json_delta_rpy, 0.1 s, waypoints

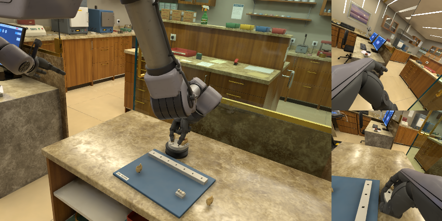R 434 -312 92, -31 11 -94, 72 68 -15, 14, tips 15 26 124, 22 67 125, 5 44 74, -11 40 66, -27 38 59. L 423 217 310, 80 -37 -47, -43 -90 -3, 96, tips 15 12 123, 26 -105 124, 5 -106 125, -16 -106 122, -40 -102 103. Base. Camera -429 -424 580, 90 18 -39, 23 -97 9

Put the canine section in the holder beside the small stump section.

{"right": {"position": {"x": -58.1, "y": 44.9, "z": -9.1}, "rotation": {"roll": 1.0, "pitch": -0.2, "yaw": 2.3}, "grip": 0.15, "thumb": {"thumb_x": 0.4, "thumb_y": 0.2, "thumb_z": -0.2}, "index": {"index_x": 0.3, "index_y": 0.0, "index_z": 0.0}, "middle": {"middle_x": 0.0, "middle_y": -0.7, "middle_z": -0.7}, "ring": {"ring_x": -0.2, "ring_y": 0.0, "ring_z": 0.1}, "little": {"little_x": -0.4, "little_y": 0.3, "little_z": 0.3}}, "left": {"position": {"x": -1.0, "y": -0.3, "z": -0.1}, "rotation": {"roll": -0.1, "pitch": 0.2, "yaw": 0.0}}, "base": {"forward": -0.7, "left": -0.4, "turn_left": 0.0}}
